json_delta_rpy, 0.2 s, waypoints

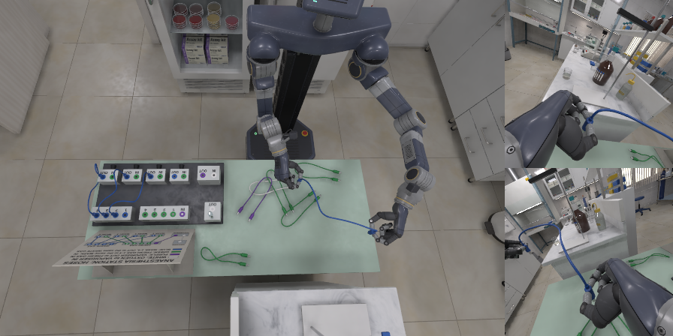R 542 -69 1002, 35 76 -55, 91 -42 0, 3, tips 18 33 107, 18 58 108, 7 45 63, -10 42 56, -22 42 51. L 749 130 1080, 22 -82 -53, -97 -25 0, 3, tips 18 -34 106, 18 -58 108, 7 -45 63, -10 -44 56, -22 -42 51. Base. Camera 848 -304 1963, -36 5 -93, 3 100 4

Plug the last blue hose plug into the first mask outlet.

{"right": {"position": {"x": -0.5, "y": 2.1, "z": 0.3}, "rotation": {"roll": -0.1, "pitch": 0.0, "yaw": 0.0}, "grip": 0.01, "thumb": {"thumb_x": 1.4, "thumb_y": 16.5, "thumb_z": -9.0}, "index": {"index_x": 4.0, "index_y": -16.7, "index_z": -11.4}, "middle": {"middle_x": 0.0, "middle_y": 0.0, "middle_z": -0.1}, "ring": {"ring_x": -0.2, "ring_y": 0.2, "ring_z": -0.1}, "little": {"little_x": 0.4, "little_y": 0.0, "little_z": -0.2}}, "left": {"position": {"x": -0.6, "y": 2.1, "z": 0.1}, "grip": 0.00, "thumb": {"thumb_x": 0.9, "thumb_y": -7.0, "thumb_z": -3.9}, "index": {"index_x": 1.3, "index_y": 7.0, "index_z": -3.2}, "middle": {"middle_x": 0.0, "middle_y": 0.0, "middle_z": 0.1}, "ring": {"ring_x": -0.3, "ring_y": 0.7, "ring_z": 0.2}, "little": {"little_x": 0.3, "little_y": 0.0, "little_z": -0.2}}, "base": {"forward": 2.2, "left": -13.9, "turn_left": -1.8}}
